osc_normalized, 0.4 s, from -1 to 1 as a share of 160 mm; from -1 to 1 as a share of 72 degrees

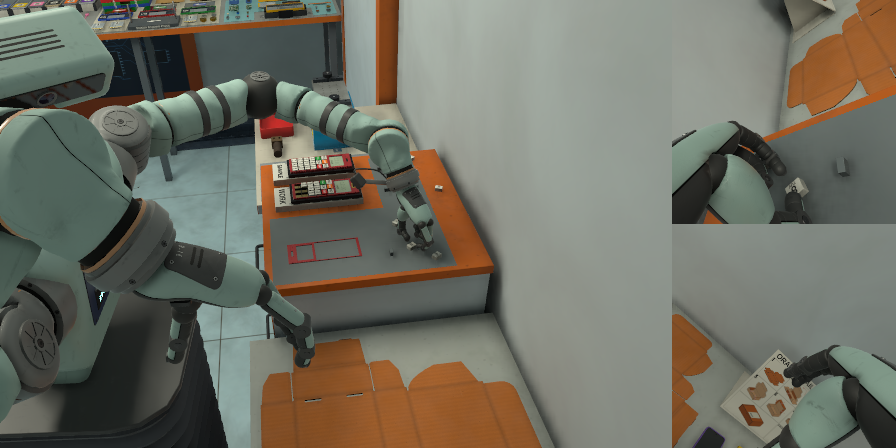R 364 -375 1307, 0 0 -100, 100 0 0, 81, tips 13 -10 103, 18 89 104, 3 90 105. L 591 208 928, -4 -3 -100, -61 79 0, 11, tips 15 -23 91, 15 -56 92, 5 -37 62. Base. Camera 447 -695 1666, 0 80 -60, 100 -2 -4

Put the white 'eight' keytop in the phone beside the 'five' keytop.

[0.000, 0.000, 0.000, 0.000, 0.000, 0.000, -1.00, 0.000, 0.000, 0.000, 0.000, 0.000, 0.000, 0.000, 0.000, 0.000, 0.001, -0.001, -0.025, 0.000, 0.000, 0.000, 0.77, 0.000, -0.015, 0.000, 0.003, 0.019, 0.000, 0.000, 0.000, 0.000, 0.000, 0.000, 0.000]
